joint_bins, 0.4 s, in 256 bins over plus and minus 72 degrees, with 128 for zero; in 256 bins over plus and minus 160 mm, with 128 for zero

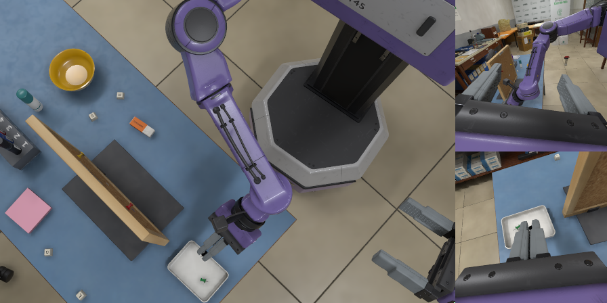R joints 83 6 63 75 9 81 87, 645 -22 869, 77 -18 -61, -24 -97 -1, 6. L joints 141 77 31 109 29 -74 82, 452 201 1176, 1 -100 -7, -95 1 -32, 94. Torso joints 788. Camera 639 18 1871, -19 -13 -97, -59 80 1

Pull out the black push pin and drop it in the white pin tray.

124 126 130 117 134 122 123 0 128 128 128 128 128 128 128 255 128
